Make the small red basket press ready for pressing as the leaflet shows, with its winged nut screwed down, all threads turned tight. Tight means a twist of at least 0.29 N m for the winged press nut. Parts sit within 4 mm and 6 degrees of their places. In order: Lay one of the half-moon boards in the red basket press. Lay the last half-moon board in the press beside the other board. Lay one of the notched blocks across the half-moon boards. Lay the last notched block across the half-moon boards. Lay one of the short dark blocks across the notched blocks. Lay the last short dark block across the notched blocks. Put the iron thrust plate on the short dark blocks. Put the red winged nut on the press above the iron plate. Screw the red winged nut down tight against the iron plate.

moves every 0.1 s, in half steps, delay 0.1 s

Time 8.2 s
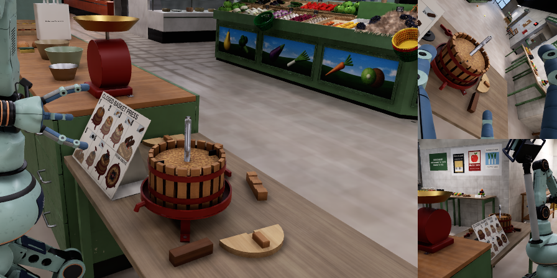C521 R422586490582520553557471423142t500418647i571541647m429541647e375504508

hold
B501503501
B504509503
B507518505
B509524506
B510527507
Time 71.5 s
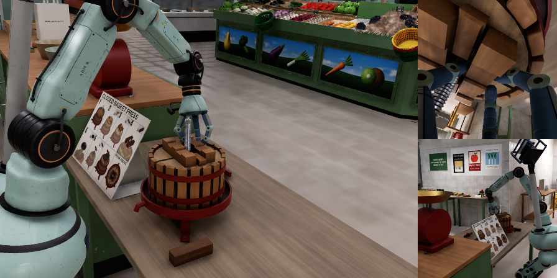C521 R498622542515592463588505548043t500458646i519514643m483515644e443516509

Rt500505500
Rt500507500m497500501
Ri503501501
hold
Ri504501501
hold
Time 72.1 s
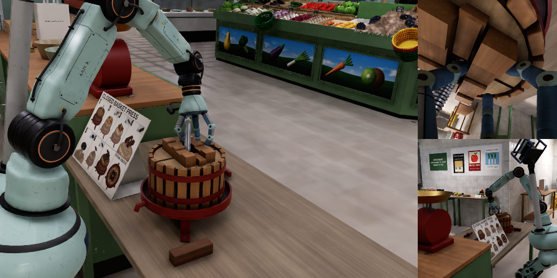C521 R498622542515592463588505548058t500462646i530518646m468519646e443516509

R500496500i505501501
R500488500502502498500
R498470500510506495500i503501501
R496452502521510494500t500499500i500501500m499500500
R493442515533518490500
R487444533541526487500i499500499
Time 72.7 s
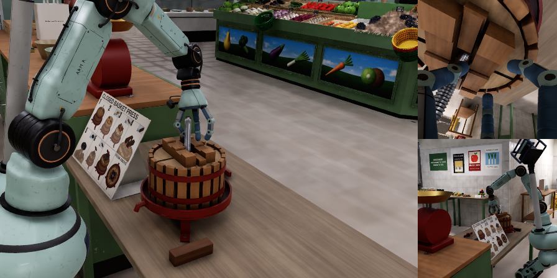C521 R498616543516594470590498544061t500462646i535520647m468519646e439512504

R477464558545530487500
R470486584547534490500
R464516598545534493500
R464540604542536495500
R464558608536536499500
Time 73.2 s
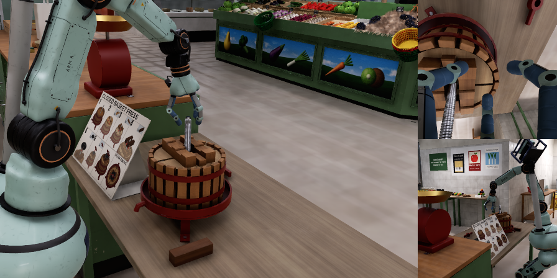C521 R491609562523597504597477511061t500462646i534520646m467519646e431507497

R464566608532536502500
R464570606528536506500
R464572604525536508500
R464572606525536508500
R466572604523536508500
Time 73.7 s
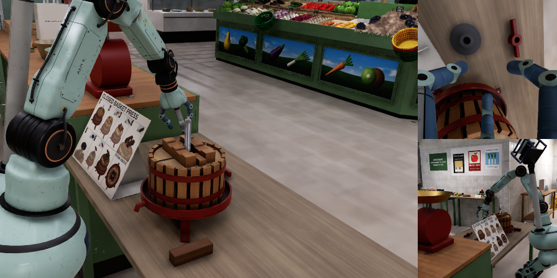C521 R481626591526594523594482470061t500462646i534520646m467519646e436515513

R466574604519536511500
R466572602513536513500
R466568600505536514500
R466564600501538514500
R468556600497538514500
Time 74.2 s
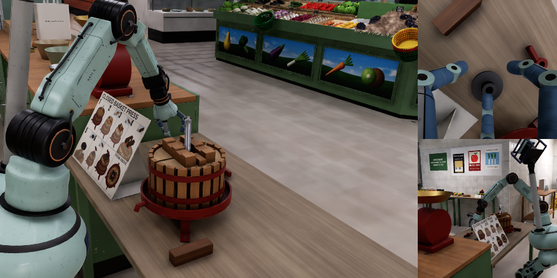C521 R471646622524594526576498435061t500462646i534520646m467519646e437537541

R469544596495534512500
R472532582495528510500
R479522563493522508500
R487512537496512506500
R493506517498504502500
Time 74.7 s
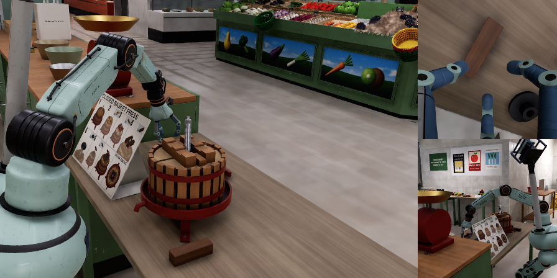C521 R464656643521597514555500417061t500462646i534520646m467519646e434560557

R498502506500502500500
hold
hold
hold
hold
R502504500
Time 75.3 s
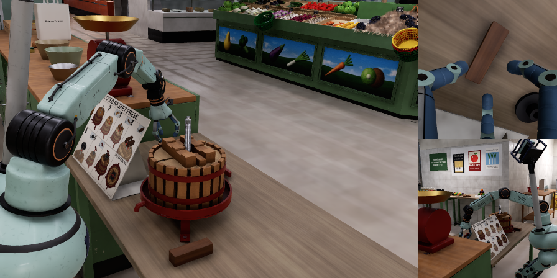C521 R464656644520597513554500416061t500462646i534520646m467519646e433561558

R502516502
R502528502500498500500
R500542502
R500550502t500503500i497498500m502499500
R500550502t500505499i494496499m506496499
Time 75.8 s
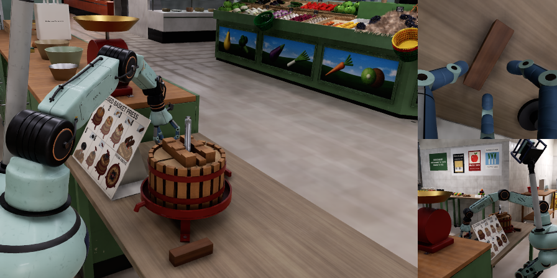C521 R464664645520597513555500416061t500462646i534520646m467519646e434565559

R500540500t500504500i497498500m503498500
R500528500t500504501i497498501m503498501
R500514500t500503501i497498501m503498501
Rt500504500
Rt500506500i495498500m504497500
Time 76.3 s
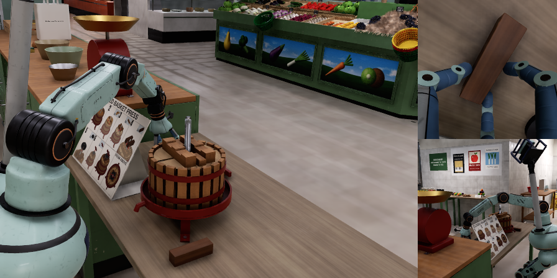C521 R464672645520597513555500416048t500468647i528516647m472516647e434571561

Rt500501500i498499500m505497500
Ri500500499
Rt500506498i495496498m505497498
Rt500515495i485490494m513492494
Rt500523491i476485488m521486488
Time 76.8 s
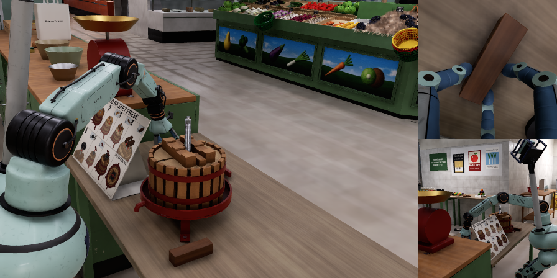C521 R464672645520597513555500416043t500469647i525516646m477515647e434571561

Rt500525489i476483487m522484487
Rt500525490i481485488m520484488
Ri488485491m513485491
Ri492485493m509485493
Ri492486493m509486493
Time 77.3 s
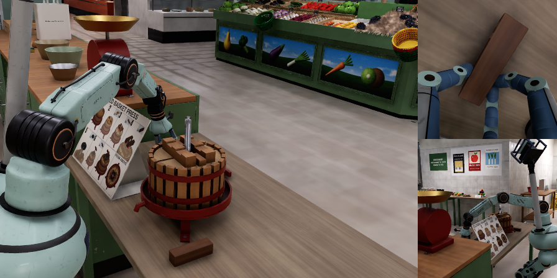C521 R464672645520597513555500416025t500470647i508514641m492514641e434571561

hold
R500498498
R500496494
R503492484
R506486474502500500500
R511474455504500498500
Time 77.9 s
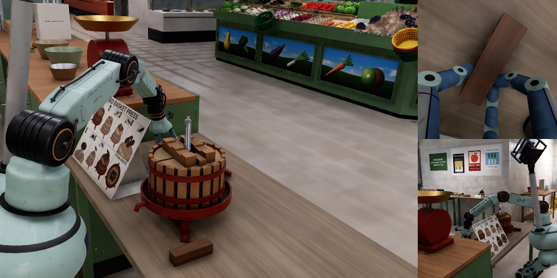C521 R464670642520597514555501416025t500470647i508514641m493514641e435566559

R515462437506500496500
R518450423510500495500
R518442415515500493500
R519428409517500493500
R517420407516500495500
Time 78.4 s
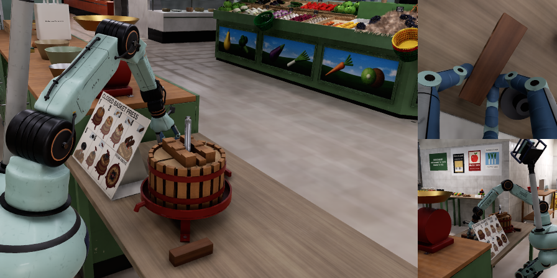C521 R469655621525593526555508417025t500470647i508514641m493514641e438538542

R517416407516500495500
R517414411515500493500
R519410411510500495500
R519408411508500497500
R519410411504500500500
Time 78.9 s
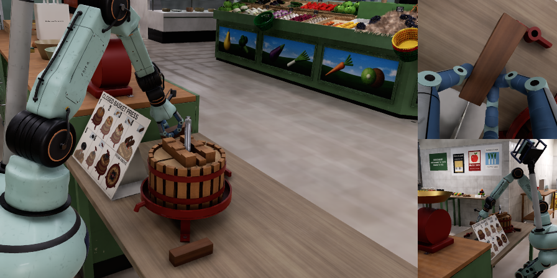C521 R474633600528588538556516419025t500470647i508514641m493514641e436518520

R519408411502500502500
R519408409
R519408407
R519412407498500502500
R519416407498500504500
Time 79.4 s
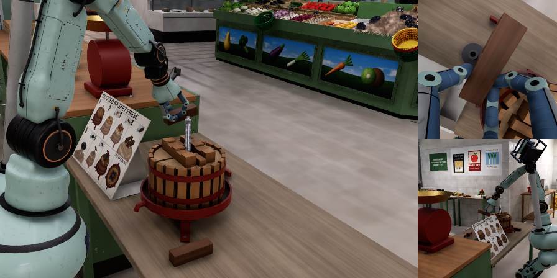C521 R479608574529587540556519419025t500470647i508514641m493514641e425504490

R521422405496500506500i491486493m507485493
R521430403491500507500
R521442403487500509500
R521454403483500509500
R524468400483502511500
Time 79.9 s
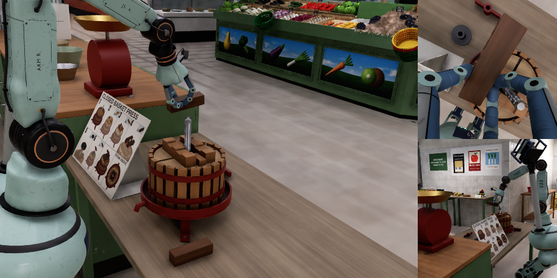C521 R485589544523592532555515418025t500470647i508514641m493514641e407501472

R526478396483502511500
R523488403483500509500
R520500417485500507500
R514522445490500505500
R510544469494500504500
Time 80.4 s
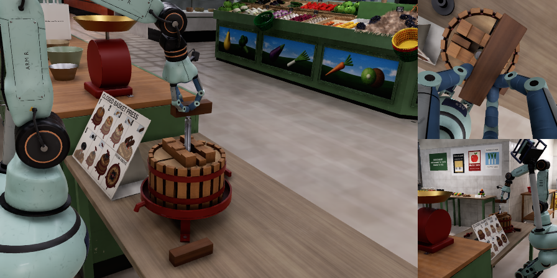C521 R490587521517596521553509415025t500470647i508514641m493514641e403501474

R505562486496500502500
R502570496
R500568500
R500560500
R500542500
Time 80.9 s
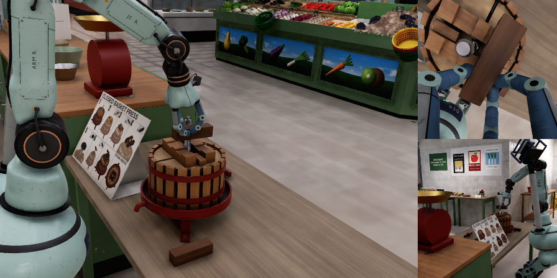C521 R491604518516597519553507415025t500470647i508514641m493514641e409501478

R500520502
R500508500
hold
R500498500i491485492
hold
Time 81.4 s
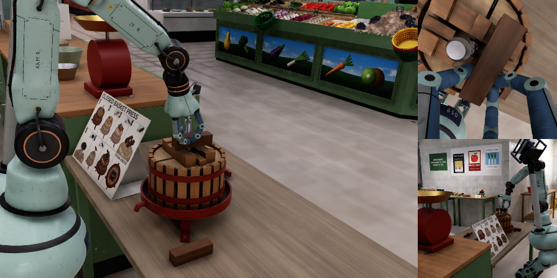C521 R491609518516597519553507415025t500470647i508514641m493514641e413501479

hold
R500500502498500498500
R500502504496500498500
R500504506494502496500
R501506508492502493500
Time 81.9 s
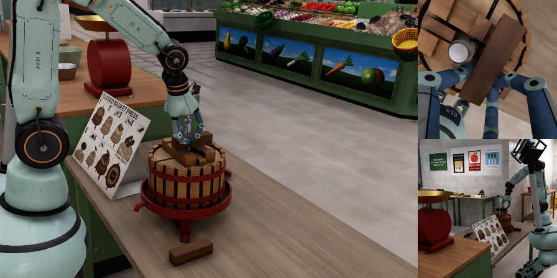C521 R491609519518597516552504415025t500470647i508514641m493514641e413501479

R499508508494500494500
R500508504498500496500
R500510500
R500514500
R500512500
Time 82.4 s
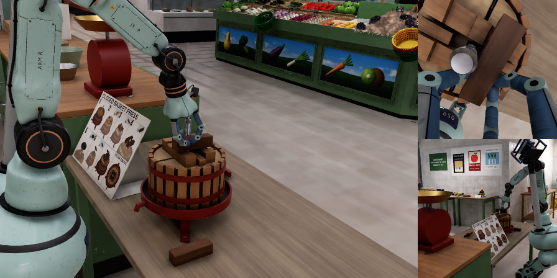C521 R491612520521597513552500415025t500470647i508514641m493514641e414501479

R500508500
R500506500
hold
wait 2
Rt500513496i495493496m505494497
Rt500501500i499500500m501500500
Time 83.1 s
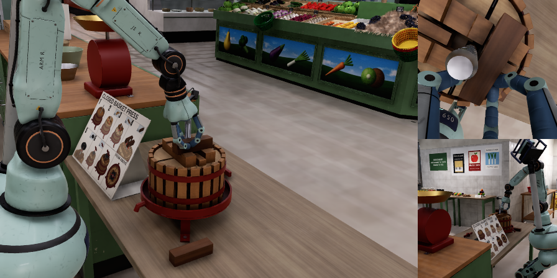C521 R491614520521597514552500415025t500470647i508514641m493514641e415501479

Rt500498500i502501500m498501500
Rt500496499i504502500m496502500
Rt500490499i516506502m484506502
Rt500490499i522508504m478505504
Rt500496500i523504504m481503504
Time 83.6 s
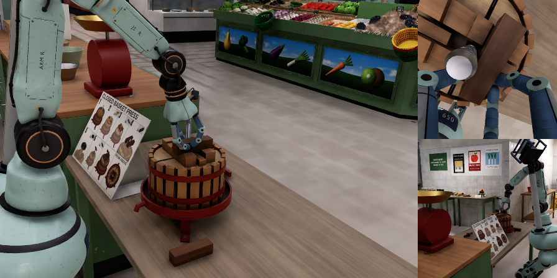C521 R491614520521597514552500415041t500462647i515518642m485518643e415501479

Rt500502500i513500503m488501503
Ri505498502m494500502
hold
Rt500501500
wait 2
R500496500
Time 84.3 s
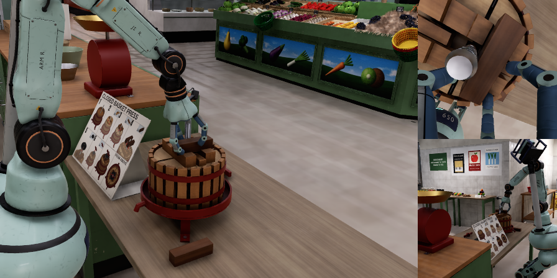C521 R491614520521597514552500415059t500462646i532519647m468519647e415501479

R498488498498500498500
R499472490498500494500
R498456476501502490500t500499500i501500500m499500500
R500452450499502488500
R503460428497500490500
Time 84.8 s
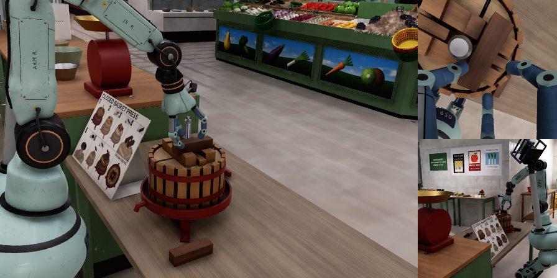C521 R491606516527595513552497414059t500462646i532519647m468519647e409501477

R508484416496500494500m499500500
R513514415496502498500
R518552419494502504500
R524584426491502509500
R527604430489502513500
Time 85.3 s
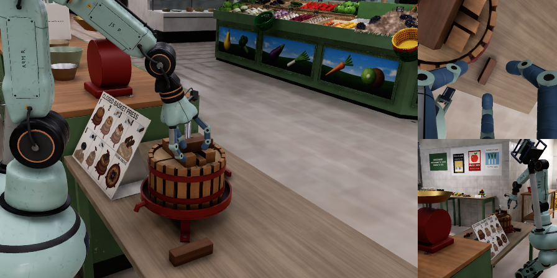C521 R495610494529595509551493414061t500461646i533519647m467519647e403501479

R531612434489500517500
R536614445488500521500
R538612455486502525500
R530606470485502533500
R519596483485500537500
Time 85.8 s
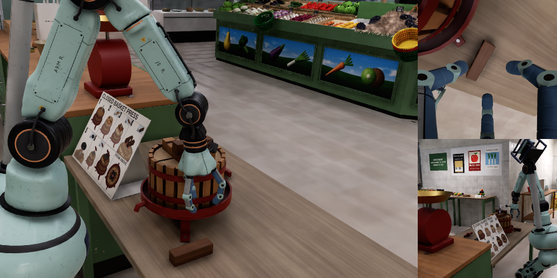C521 R503640478508600499551495414061t500461646i533519647m467519647e439507482

R512576495485500537500
R506554500486502531500
R502532500490500521500
R500516500495500512500
hold
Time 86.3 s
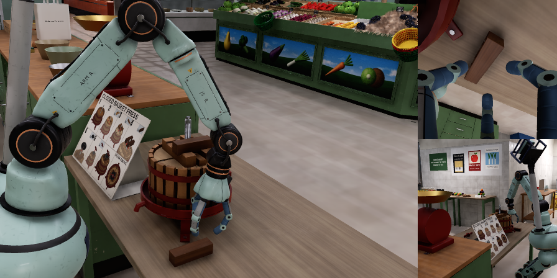C521 R504656476480597488552500415061t500461646i533519647m467519647e465523484

hold
hold
hold
R500504500
R500516498500498500500
R500528498
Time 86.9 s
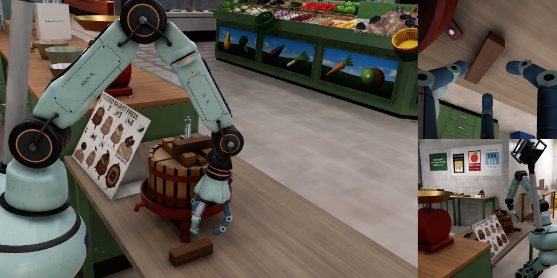C521 R504658476480597487552500415061t500461646i533519647m467519647e467525484

R500542498
R500552500i499500500m501500500
R500552500t500506499i492495498m508495498
R500544500t500505500i496497500m504497500
R500528500i496498500m504497500
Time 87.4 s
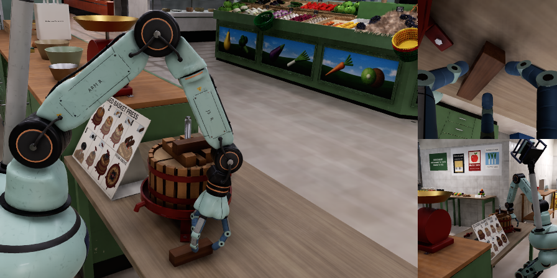C521 R504670476479597487552500415051t500465646i528516646m471516646e475533485

R500512500t500504501i497498501m503498501
R500504500t500504500i496498500m504498500
Rt500505500i496498500m504498500
Rt500500499i500499500m505497500
Rt500499500i501500500
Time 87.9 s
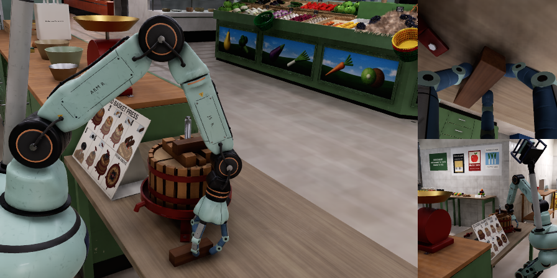C521 R504672476479597487553500415045t500468647i525515647m475515647e476534485

Rm505496500
Rm505496500
Rm505496499
Rt500506498i494496498m506495497
Rt500515495i483490493m515490492
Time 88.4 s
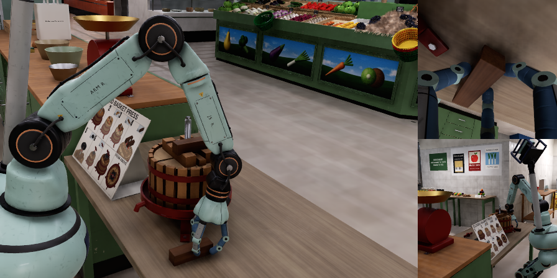C521 R504672476480597487553500415044t500466647i526515647m479513647e476534485

Rt500523491i475485487m523485485
Rt500524491m522484486
Rt500524491i483487490m519485487
Rt500525490i491488494m511485491
R500498500t500524491i494487495m507485493
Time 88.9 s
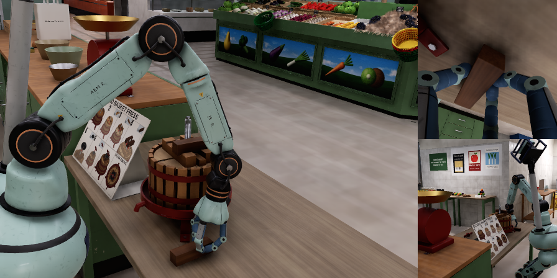C521 R504672476480597487553500415024t500467646i508512640m495512641e476534485

R500494500m506484494
R500484500
R500470498500498500500i495486495m505483493
R498454496502494498500
R496436494506486494500t500525490i496485494m505482492
